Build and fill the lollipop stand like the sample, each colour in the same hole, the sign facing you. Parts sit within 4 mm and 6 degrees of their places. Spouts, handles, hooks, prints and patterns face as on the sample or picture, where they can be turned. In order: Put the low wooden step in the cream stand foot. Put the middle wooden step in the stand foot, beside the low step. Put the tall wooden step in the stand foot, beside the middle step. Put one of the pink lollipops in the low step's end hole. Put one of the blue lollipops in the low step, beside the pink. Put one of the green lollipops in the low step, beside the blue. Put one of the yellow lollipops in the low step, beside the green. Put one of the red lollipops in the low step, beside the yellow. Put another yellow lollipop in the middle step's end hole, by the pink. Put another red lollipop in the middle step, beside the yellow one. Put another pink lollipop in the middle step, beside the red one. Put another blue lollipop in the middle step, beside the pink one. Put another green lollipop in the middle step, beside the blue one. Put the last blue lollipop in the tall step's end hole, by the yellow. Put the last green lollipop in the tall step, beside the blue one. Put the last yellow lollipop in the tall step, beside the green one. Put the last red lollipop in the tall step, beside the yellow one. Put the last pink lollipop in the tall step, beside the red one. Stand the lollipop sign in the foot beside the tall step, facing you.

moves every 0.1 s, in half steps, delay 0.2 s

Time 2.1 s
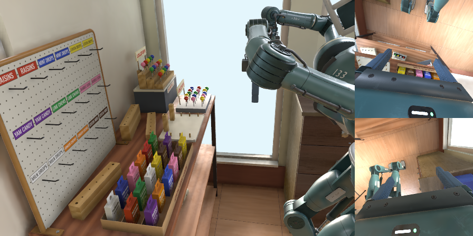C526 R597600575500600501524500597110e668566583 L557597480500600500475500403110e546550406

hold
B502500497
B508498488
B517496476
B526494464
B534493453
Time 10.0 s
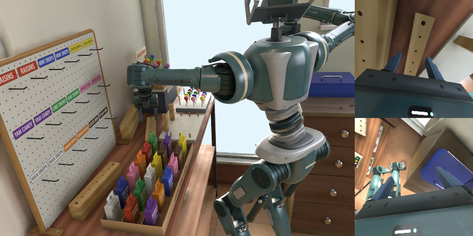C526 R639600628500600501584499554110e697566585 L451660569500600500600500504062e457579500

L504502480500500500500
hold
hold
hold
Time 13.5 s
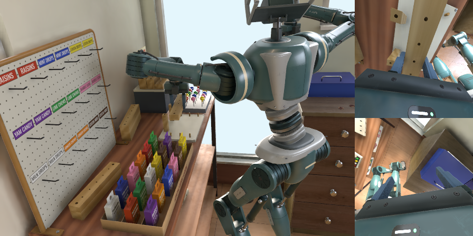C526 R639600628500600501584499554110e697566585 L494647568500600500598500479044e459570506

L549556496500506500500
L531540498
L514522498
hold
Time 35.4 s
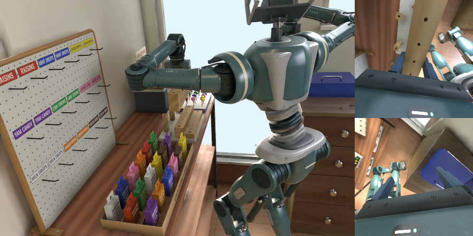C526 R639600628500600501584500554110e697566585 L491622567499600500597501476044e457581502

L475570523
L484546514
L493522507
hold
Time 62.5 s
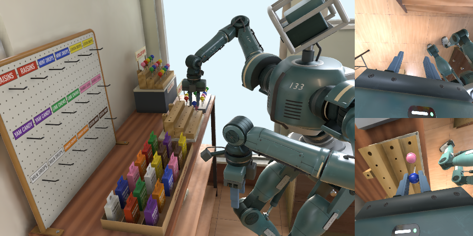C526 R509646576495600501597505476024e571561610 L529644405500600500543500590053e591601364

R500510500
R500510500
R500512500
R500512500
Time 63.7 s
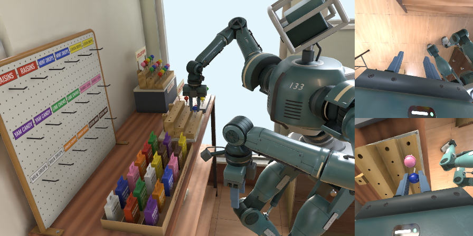C526 R509653576494600501597506476024e569563611 L529644405500600500543500590053e591601364

R500506500
hold
hold
hold
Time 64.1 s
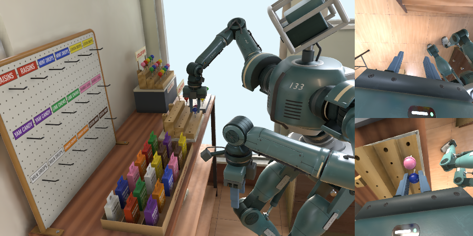C526 R509654577494600501597506476024e568564611 L529644405500600500543500590053e591601364

R500500500500500500510
R500500500500500500509
hold
hold
hold
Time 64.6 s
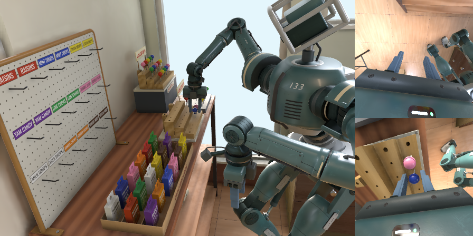C526 R509654577494600501597506476033e568564611 L529644405500600500543500590053e591601364

hold
R500478500
R500456502
R500444514
R502446531
R504454563498500498500
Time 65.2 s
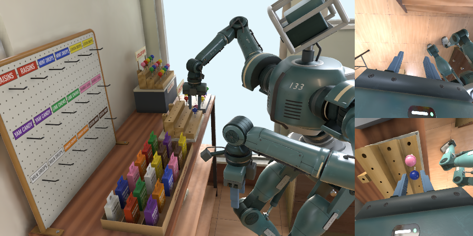C526 R509647578494600501597506476033e572561610 L529644405500600500543500590053e591601364

R507464592
R508476610500500496500
R510484612500500496500
R510494614500500496500
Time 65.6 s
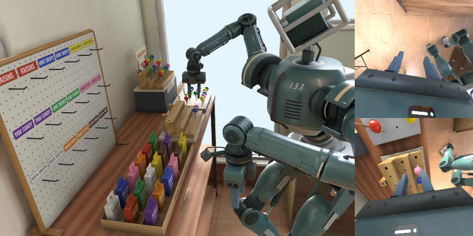C526 R511638598496600501597504476033e582560610 L529644405500600500543500590053e591601364

R512500616500500496500
R510510614
R510516612500500496500
R509526606
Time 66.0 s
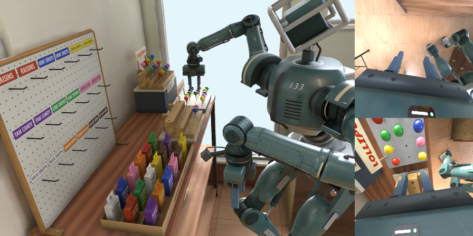C526 R513638619498600500597502476033e585563611 L529644405500600500543500590053e591601364

R508534596
R506540567502500498500
R502538536
R500524514
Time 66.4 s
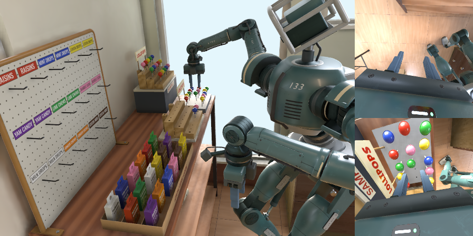C526 R515644638499600499597500475033e582568614 L529644405500600500543500590053e591601364

hold
hold
hold
R500518498
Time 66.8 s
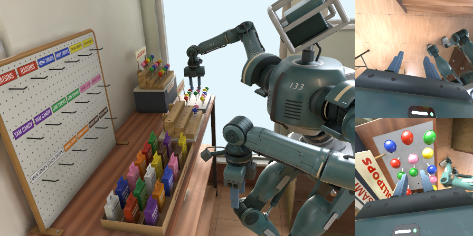C526 R515648640500600500597500475033e581569615 L529644405500600500543500590053e591601364

R502534498
R502542498
R502538498
R500524498
hold
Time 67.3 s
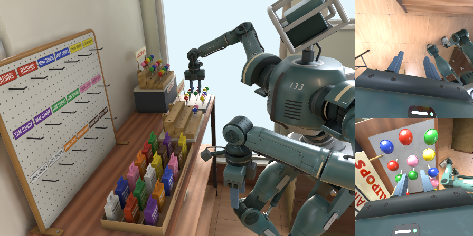C526 R515655640500600500597500475033e580571615 L529644405500600500543500590053e591601364

hold
R500500500500500500489
hold
hold
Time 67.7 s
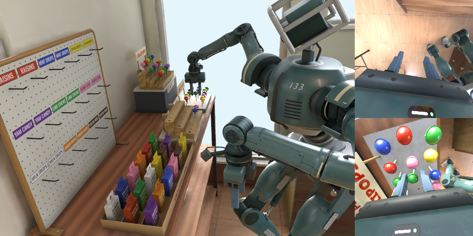C526 R515656640500600500597500475031e579572616 L529644405500600500543500590053e591601364

hold
hold
R502500500500500500496
hold
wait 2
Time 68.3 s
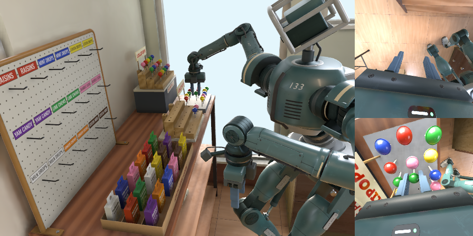C526 R515656640499600500597501475024e579572616 L529644405500600500543500590053e591601364

R500480500
R498462500
R498456500
R499462496
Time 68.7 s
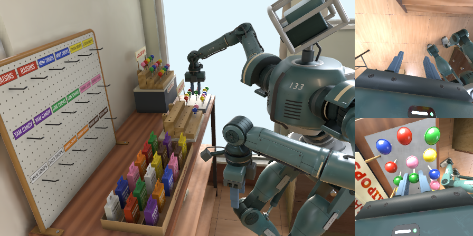C526 R515652640500600500597501475024e580570615 L529644405500600500543500590053e591601364

R497466479
R497470457
R493470431
R491466412e513478490
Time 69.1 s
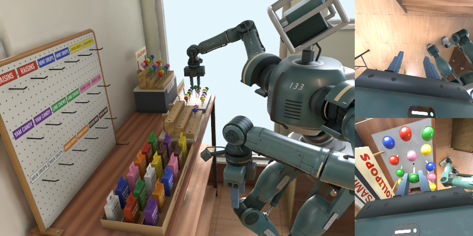C526 R514645635500600501597500475024e582567613 L529644405500600500543500590053e591601364

R490464402500500500500e509478489
R491464398502500500500e506478487
R491466396e498480488
R489466396e491480489
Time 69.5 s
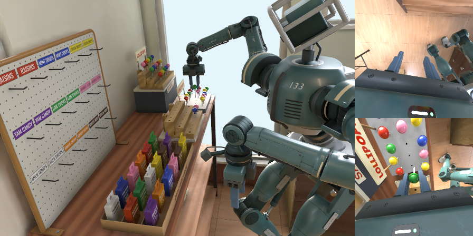C526 R513638615500600502597501476024e584562611 L529644405500600499543500590053e591601364

R489468396500500500500
R489472396
R487474396502500500500
R487480396
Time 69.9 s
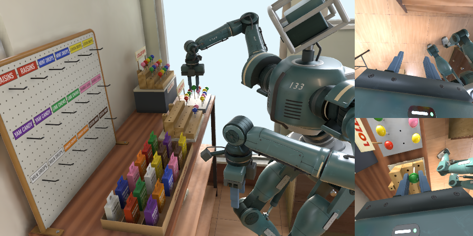C526 R510630591500600503597501476024e581558608 L529644405500600500543500590053e591601364

R486496400502500502500
R487518412e443494489
R490550434
R493572457500500500500
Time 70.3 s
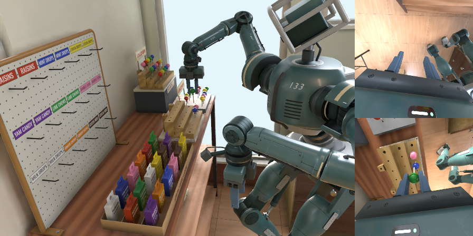C526 R508630573499600506597502476024e571556606 L529644405500600499543500590053e591601364

R497570479
R499552492
R500526498
R500508500
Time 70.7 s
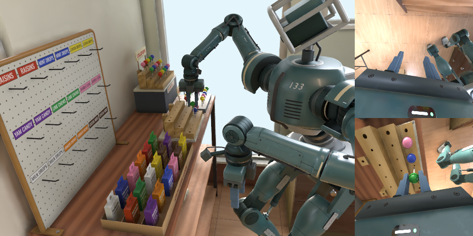C526 R507643567499600506597502476024e561559607 L528644405500600500543500590053e591601364

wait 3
R500500500
R498504500
R498510500
R498512500
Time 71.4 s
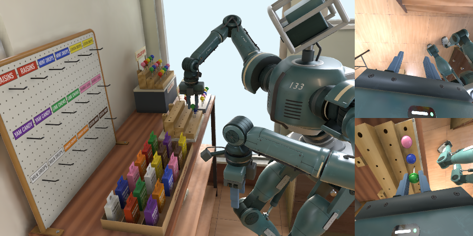C526 R507645567499600506597502476024e561560607 L529644405500600500543500590053e591601364

R500512500
R500512500
R500512500
R500512500
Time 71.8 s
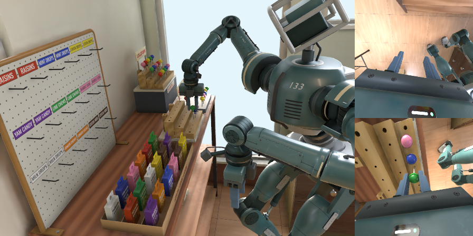C526 R507647567499600506597502476024e559560607 L529644405500600500543500590053e591601364

R502512500
R502512500
R500510500
R500510500
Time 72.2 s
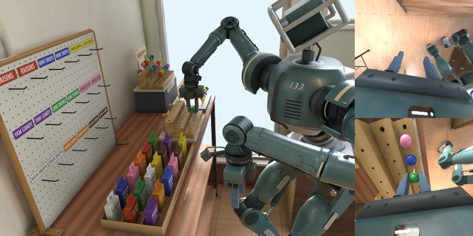C526 R507650567499600505597502476024e558561607 L529644405500600500543500590053e591601364

R500510500500500502500
R500510500
R500510500
R502510500
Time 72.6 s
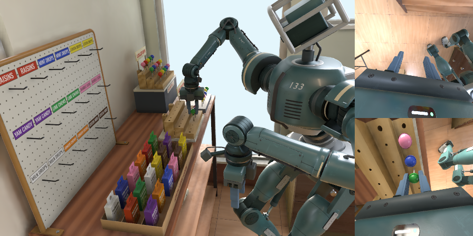C526 R507652567498600505597503476024e558562607 L529644405500600500543500590053e591601364

R502510500
R500506500
R498502500502500500500
hold
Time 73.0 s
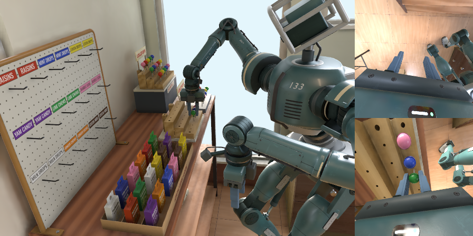C526 R507654567498600505597503476024e557563608 L529644405500600500543500590053e591601364

hold
R502500500500500500510
R500500500500500500509
R500500500
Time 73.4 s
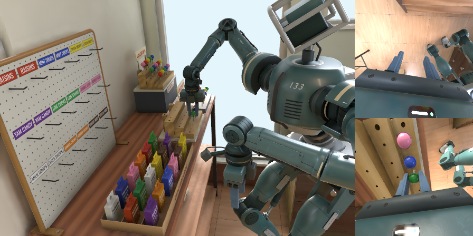C526 R507654567498600506597503476024e557563607 L529644405500600500543500590053e591601364

hold
hold
hold
R500482500
R500464502
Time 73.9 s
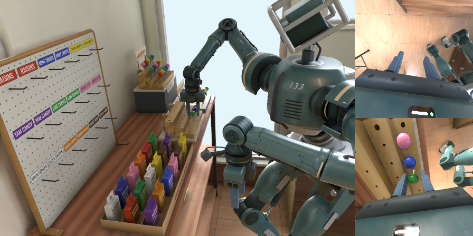C526 R507654567498600506597503476033e557563607 L529644405500600500543500590053e591601364

R501450506
R506448517498500500500
R513454544
R521460571498500500500
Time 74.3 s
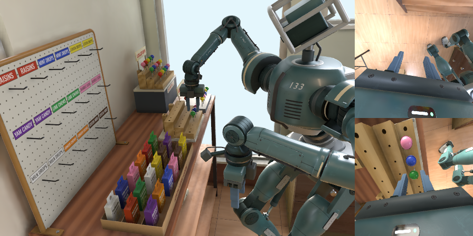C526 R508644569498600505597503476033e562559607 L529644405500600500543500590053e591601364

R527470588498500500500
R529480594498500498500
R528492596496500498500
R530500598
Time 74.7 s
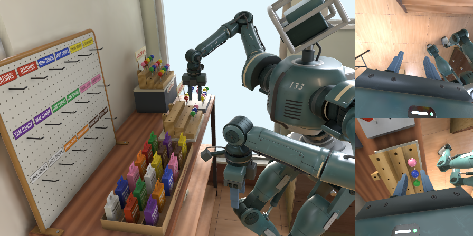C526 R512638585498600504597502476033e579556608 L529644405500600500543500590053e591601364

R530508598498500498500
R529516594498500498500
R527528588
R525534578498500500500
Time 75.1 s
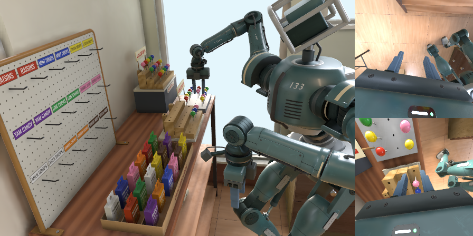C526 R519640608500600501597501475033e589558608 L529644405500600500543500590053e591601364

R516536552
R507532527
R503520510
hold
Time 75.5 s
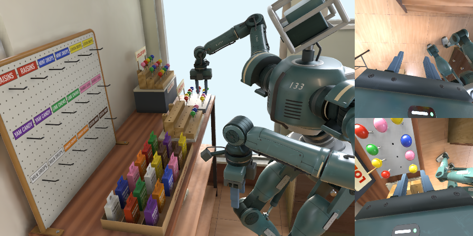C526 R522647617500600499597500475033e590561610 L529644405500600500543500590053e591601364

hold
hold
R498518500
R498536500
R500542500
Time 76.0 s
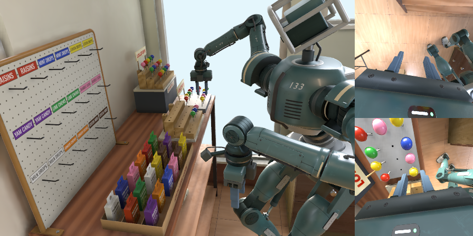C526 R522648618499600500597501475033e589562610 L529644405500600500543500590053e591601364

R500538500
R500522498
hold
R500500500
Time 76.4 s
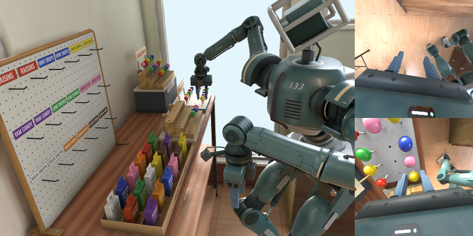C526 R522656618500600500597500475033e587564612 L529644405500600500543500590053e591601364

R500500500500500500489
hold
hold
R500500500500500500496
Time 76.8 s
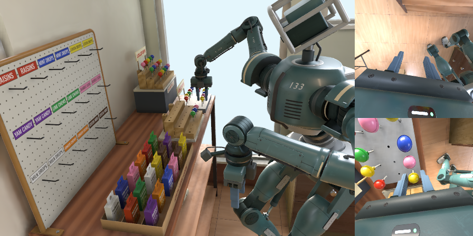C526 R522656618500600500597500475025e587564612 L529644405500600500543500590053e591601364

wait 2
R502478502
R502456500
R501436492
R495428479500500498500
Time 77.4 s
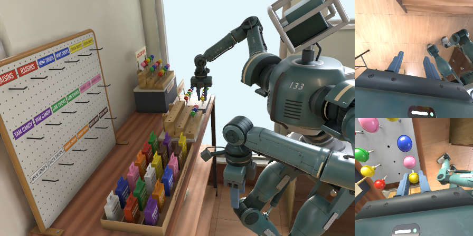C526 R522653618500600500597500475024e588563611 L528644405500600500543500590053e591601364

R486430450
R478440421498500498500
R472448404498500498500
R468456397
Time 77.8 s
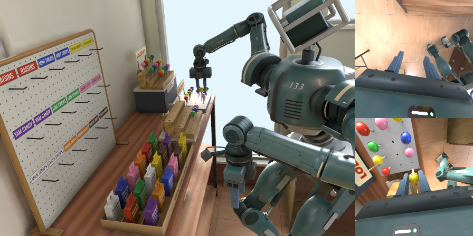C526 R520639611500600500597500475024e590558608 L529644405500600500543500590053e591601364

R469462393498500498500
R469466391497500496500
R467470389e437488490
R465478391496500498500e429486485
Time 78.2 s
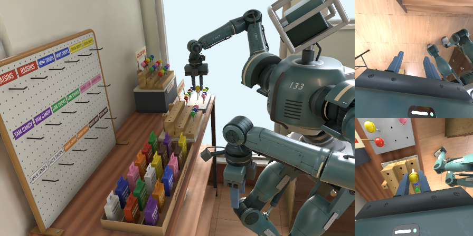C526 R514630589502600500597498476024e581555606 L529644405500600499543500590053e591601364

R466498397496500498500
R471524408496500498500
R478560433
R485584458498500500500
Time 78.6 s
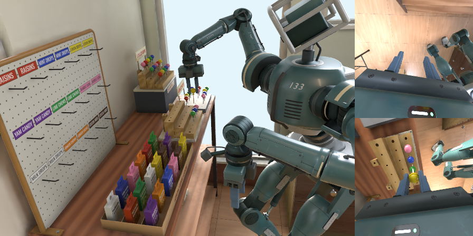C526 R507628565506600499597494476024e565553603 L529644405500600499543500590053e591601364

R493580479e450516494
R497558494
R500530500
hold
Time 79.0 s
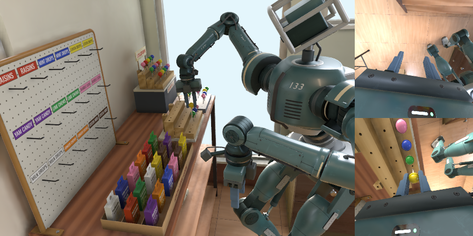C526 R505643559506600498597494476024e555556602 L528644405500600500543500590053e591601364

hold
hold
R500502500
R498506500
R498510498
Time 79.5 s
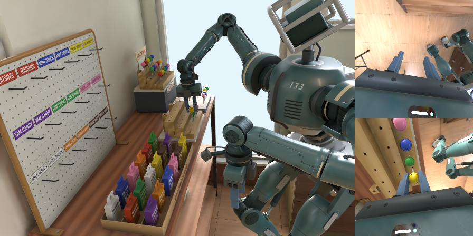C526 R505645559506600498597494476024e554557602 L529644405500600500543500590053e591601364

R500512498
R500512500
R500512500
R500512500
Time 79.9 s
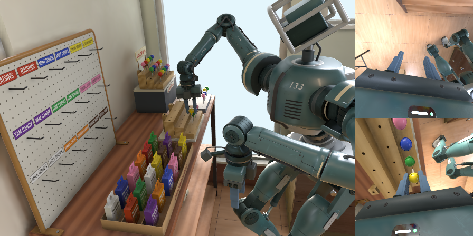C526 R505647558506600498597494476024e553557602 L529644405500600500543500590053e591601364

R500512500
R500510500
R500510500
R500510500
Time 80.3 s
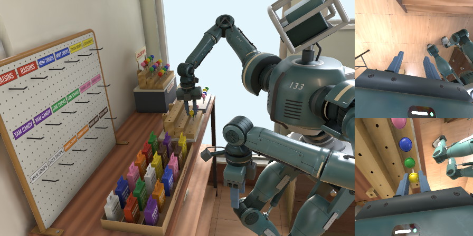C526 R505649558506600498597494476024e552558602 L529644405500600500543500590053e591601364

R502512500
R502510500
R500510500
R500510500
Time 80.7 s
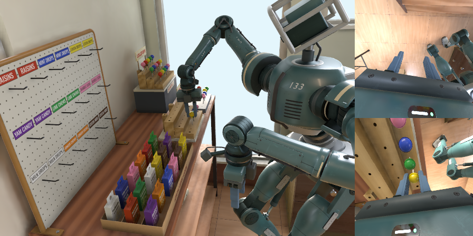C526 R505652558506600498597494476024e551559602 L529644405500600500543500590053e591601364

R500510500
R500508500
hold
hold
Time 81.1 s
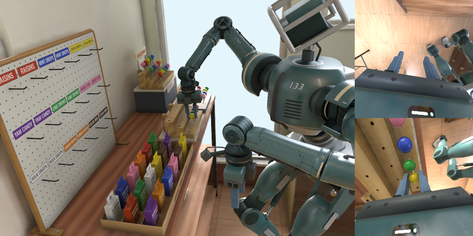C526 R505654558506600498597494476024e550560602 L529644405500600500543500590053e591601364

R500500500500500502510
R500500500500500502509
hold
hold
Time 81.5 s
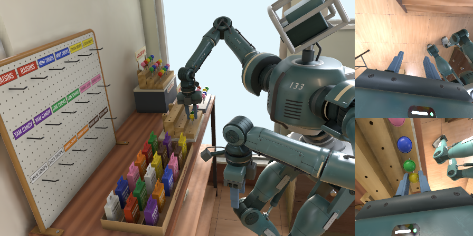C526 R505654558505600497597495476033e550560602 L529644405500600500543500590053e591601364

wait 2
R500480500
R500458502
R498444514
R500444532
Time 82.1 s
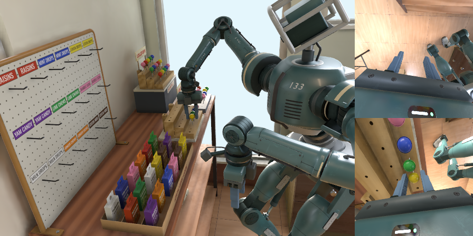C526 R505651558505600497597495476033e552558603 L528644405500600500543500590053e591601364

R498452566
R498462595502500502500
R498476613e559496511
R498486617502500502500
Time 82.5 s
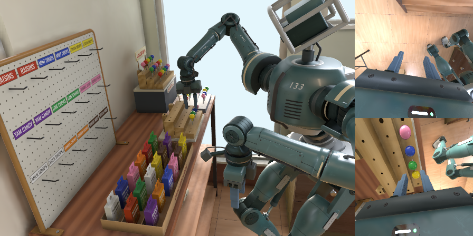C526 R505640568504600497597495476033e564557606 L529644405500600500543500590053e591601364

R493494618
R491502618504500502500
R489510618
R490518616504500502500
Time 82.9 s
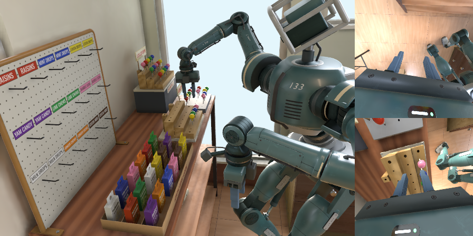C526 R504637592503600498597497476033e572558608 L529644405500600500543500590053e591601364

R488526611
R490534599504500502500
R491538569
R495536540
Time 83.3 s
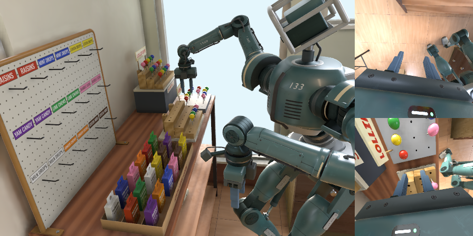C526 R501642619501600499597499476033e571564611 L529644405500600500543500590053e591601364

R498524518
hold
R500500500
hold
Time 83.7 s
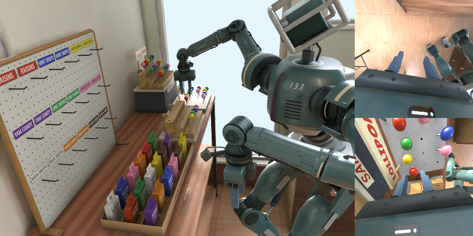C526 R500647624500600500597500476033e569567613 L529644405500600500543500590053e591601364

hold
hold
R498518498
R499534496
R499542496
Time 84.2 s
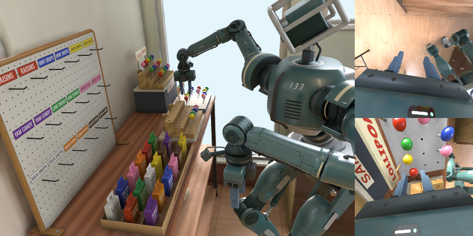C526 R500647624500600500597500475033e569567613 L529644405500600500543500590053e591601364

R498538498500498500500
R500524498
hold
R500500500
